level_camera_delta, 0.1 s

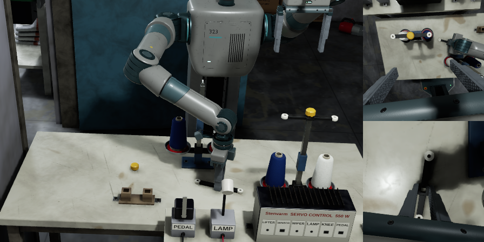R 177 1156 1545, 0 100 0, 30 0 95, 25. L 385 631 1553, 0 100 0, -100 0 -9, 128. Base. Camera 1169, 2 50 86, 100 -4 0

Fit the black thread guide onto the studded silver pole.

R501478500500500500490 L500500500 B500500500
